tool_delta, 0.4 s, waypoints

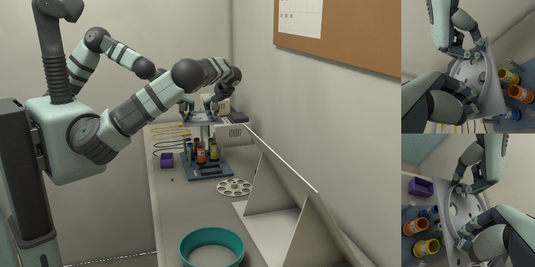R 27 406 1251, 6 99 11, -68 -4 74, 0, tips 13 32 103, 20 42 105, 6 42 104, -9 36 47. L -72 406 1257, -5 99 13, -76 5 -65, 0, tips 13 -35 104, 22 -44 105, 6 -45 105, -9 -36 47. Base. Camera 620, -2 35 94, 100 5 0

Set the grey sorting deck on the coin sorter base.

R500499521500499500501t502526486i494483490m498486490r500500500 L502501522500499500501t503471484i495514493m497519487r500500500 B500500500
